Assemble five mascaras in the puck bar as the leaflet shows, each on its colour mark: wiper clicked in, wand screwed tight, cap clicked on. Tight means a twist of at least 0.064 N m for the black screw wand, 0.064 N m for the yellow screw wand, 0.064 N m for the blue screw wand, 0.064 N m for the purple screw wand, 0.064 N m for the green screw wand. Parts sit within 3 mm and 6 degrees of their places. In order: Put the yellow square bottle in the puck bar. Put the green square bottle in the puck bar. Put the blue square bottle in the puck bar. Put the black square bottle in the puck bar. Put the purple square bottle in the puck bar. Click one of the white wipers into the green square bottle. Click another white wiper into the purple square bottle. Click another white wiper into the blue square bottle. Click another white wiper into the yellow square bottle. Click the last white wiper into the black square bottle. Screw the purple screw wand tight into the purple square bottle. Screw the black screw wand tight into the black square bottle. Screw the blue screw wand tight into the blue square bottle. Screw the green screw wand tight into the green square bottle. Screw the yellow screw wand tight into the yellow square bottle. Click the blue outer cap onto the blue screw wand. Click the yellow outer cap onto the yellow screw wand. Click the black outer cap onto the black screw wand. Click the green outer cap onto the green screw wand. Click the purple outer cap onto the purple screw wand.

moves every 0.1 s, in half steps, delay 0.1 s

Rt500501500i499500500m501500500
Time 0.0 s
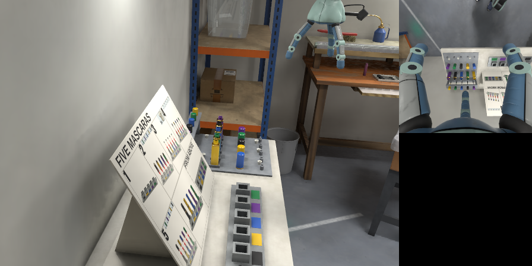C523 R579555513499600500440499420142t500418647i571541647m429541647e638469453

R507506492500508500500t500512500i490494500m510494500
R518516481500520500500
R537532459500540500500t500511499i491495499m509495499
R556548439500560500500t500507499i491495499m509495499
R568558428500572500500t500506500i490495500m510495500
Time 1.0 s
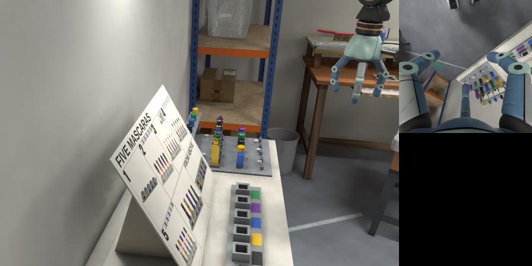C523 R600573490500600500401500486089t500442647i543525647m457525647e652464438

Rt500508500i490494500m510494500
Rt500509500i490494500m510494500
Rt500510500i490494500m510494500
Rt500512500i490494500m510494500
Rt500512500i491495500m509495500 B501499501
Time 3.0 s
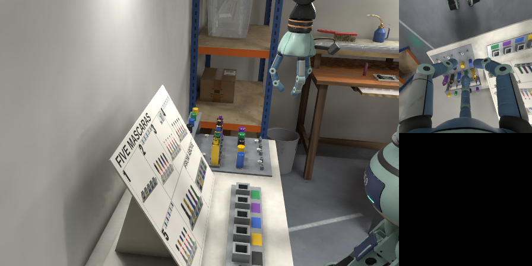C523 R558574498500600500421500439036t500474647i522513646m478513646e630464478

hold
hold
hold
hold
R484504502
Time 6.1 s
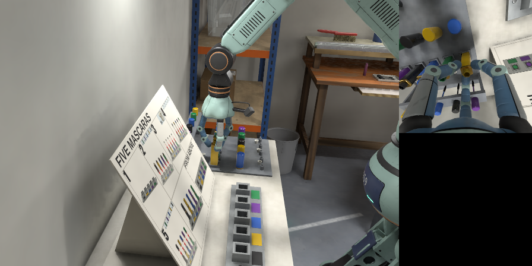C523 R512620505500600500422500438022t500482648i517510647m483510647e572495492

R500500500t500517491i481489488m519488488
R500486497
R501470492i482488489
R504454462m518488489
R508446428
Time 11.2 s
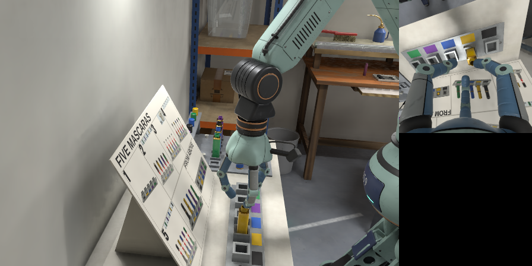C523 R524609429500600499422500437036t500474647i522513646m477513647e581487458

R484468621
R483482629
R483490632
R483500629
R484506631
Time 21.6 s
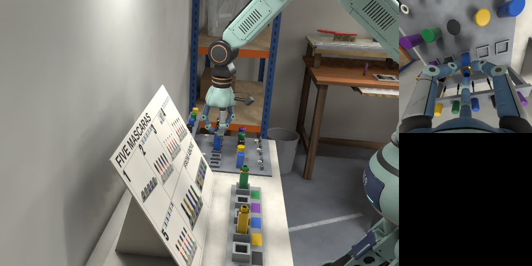C523 R515620528500600500421500438020t500483646i516510646m485510646e573497503

R503466480
R505454451
R507452421
R509456397
R511462383
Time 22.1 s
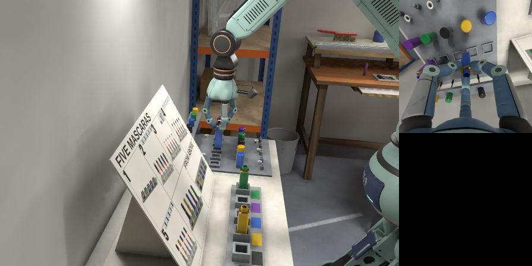C523 R516610516500600501421500438020t500483646i516510646m485510646e579488493

R512466377
R513472376
R512474375497498500500
R511478376
R511480376
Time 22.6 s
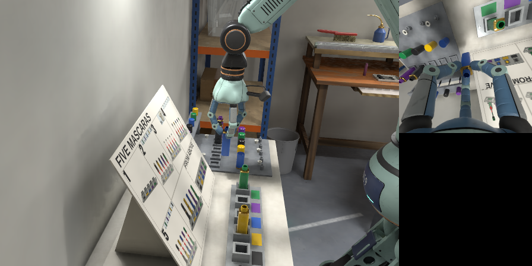C523 R519601479500600501422500438020t500483646i516510646m485510646e585481479

R512482375
R512484375i483488490
R511488376
R511494383
R508500406
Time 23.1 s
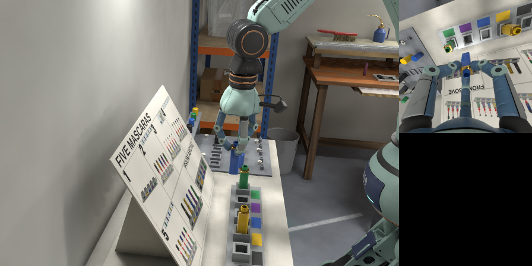C523 R522597449500600501422500438020t500483646i516509646m485510646e587481467

R504504434
R503508465
hold
R499500498500498500500
hold
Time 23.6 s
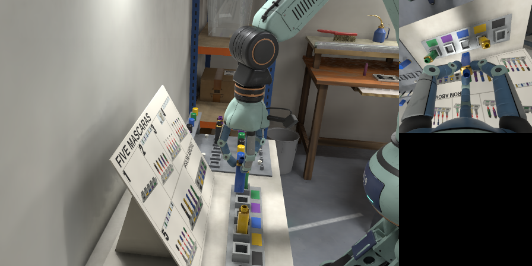C523 R523598437500600500422500437020t500483646i516509646m485510646e586482463

Rm517487489
R506510501
R514530499498498501500
R519546498
R514556499
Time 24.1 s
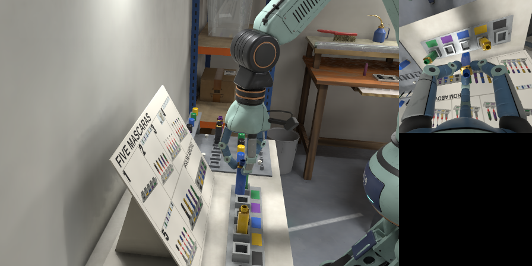C523 R525602436500600500423500436020t500483646i516509646m484509646e585483462

R507554500
R502542499
R500530500
R501524502
R501518502
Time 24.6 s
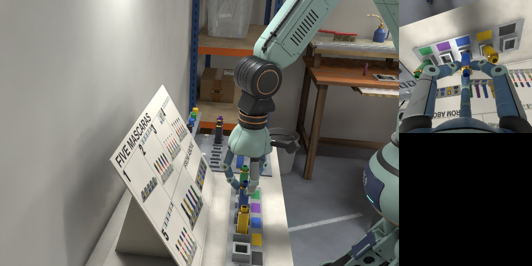C523 R526614436500600500423500436020t500483646i516509646m484509646e580487460

hold
hold
hold
R500508500i484487490
R500518500
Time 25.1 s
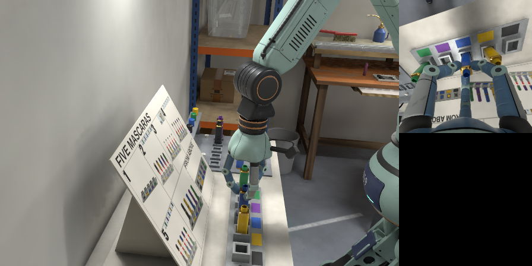C523 R526616436500600500423500436020t500483646i516509646m484509646e579488460

R500518500
R500512500t500512494i487490493m513490492
R500506500t500504498i496497498m505496498
Rt500499500i501501500m499501500
Rt500497500i503502500m497502500
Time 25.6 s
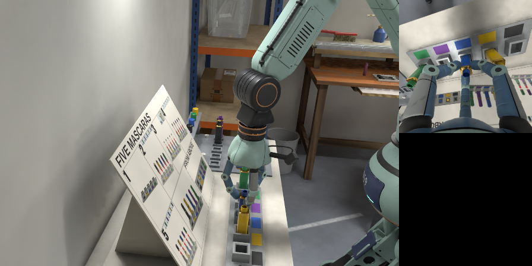C523 R526619436500600500423500436023t500481647i517510646m483510646e578490459

Rt500496500i504503500m496503500
Rt500493500i506503500m494503500
Ri504502500
Rt500497500m497501500
hold
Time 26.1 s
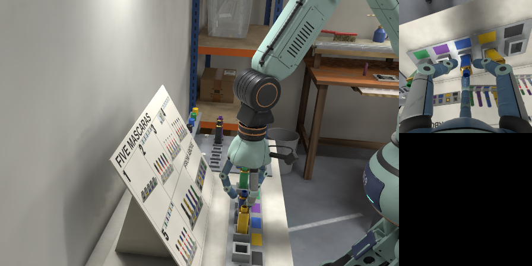C523 R526619436500600500423500436036t500474647i522513646m478513646e578490459

hold
R500496500
R500482500i500500501
R499464506
R498444530
R494434558
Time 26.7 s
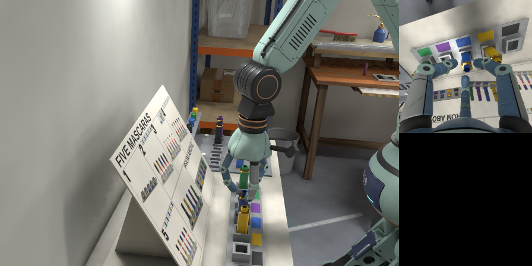C523 R526610441499600500423499436036t500474647i523513647m478513646e582486462

R490444589
R488462610
R488478623502502499500
R486490627
R485498628
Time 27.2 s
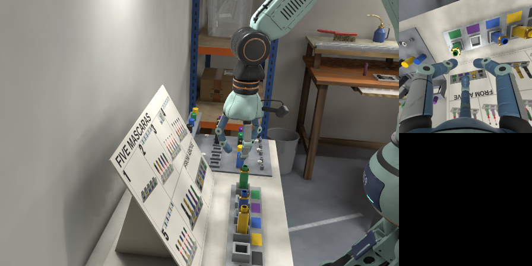C523 R523602468500600499422499437036t500474647i522513647m477513646e587480475

R486504627
R486510627502502499500
R487514628
R486518627
R485518625
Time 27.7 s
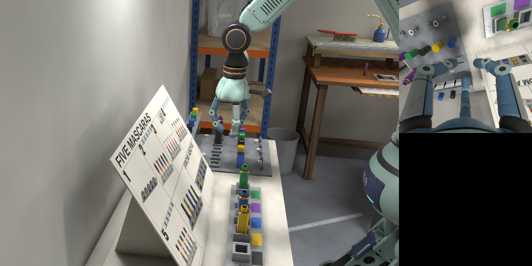C523 R520605502500600499422499438036t500474647i522513647m477513646e583484489

R487522624
R487526624
R487530618503502500500
R488532605
R490528576
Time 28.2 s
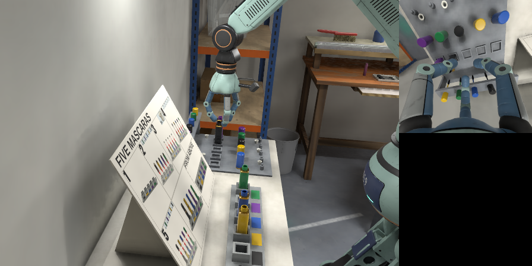C523 R517612534500600499422500438036t500474647i522513647m477513646e577494504

R494522545
R497514520
R499504506
hold
hold
hold
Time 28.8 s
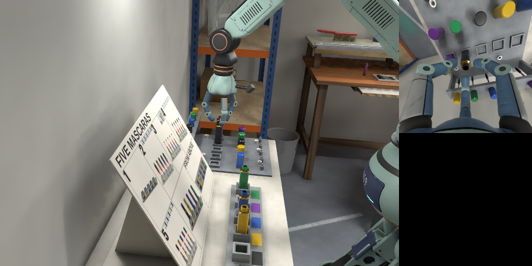C523 R516615540500600500421500438036t500474647i522513647m477513646e575497508

hold
R500508500
R500514500t500505500i495497500m503498501
R498520501
R498522501t500505500i495497500m504498500
R500520500t500505500i495497500m505497500
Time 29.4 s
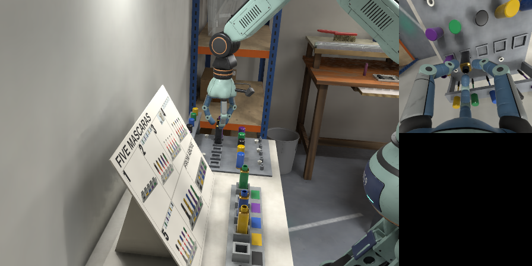C523 R516619541500600500421500438027t500479647i518510647m480511647e574499508

R500514500t500505500i495497500m505497500
Rt500505500i495497500m505497500
Rt500503498i495497497m505497497
Rt500509495i487492492m512493493
Rt500515492i480488487m519489488
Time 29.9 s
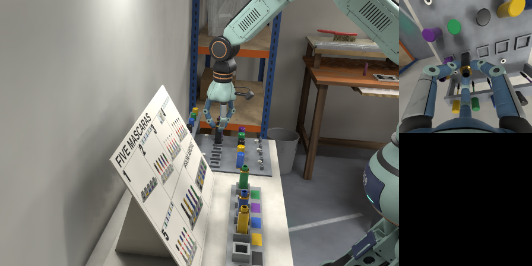C523 R516620541500600500421500438021t500481647i515509647m483509647e573500509

R499498498t500517492i480488487m520489488
R500486497t500516492m519489489
R501474492
R502464466i481488488
R501458436
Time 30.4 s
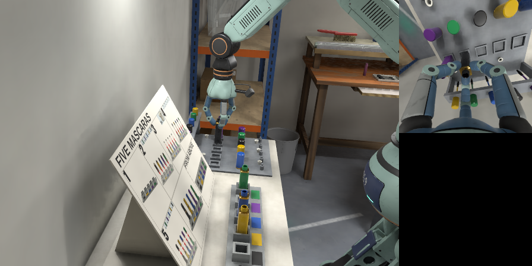C523 R516616537500600500421500438019t500482646i514509646m484509646e575496506

R504460406
R505462385
R505468378
R505470375
R505474375
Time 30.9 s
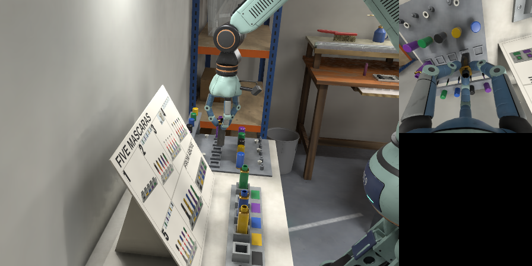C523 R517605504500600501421500438019t500482646i514509646m484509646e581486491

R504476374
R505480375497498500500
R505482372
R504482374
R503482372i482487488m518488489
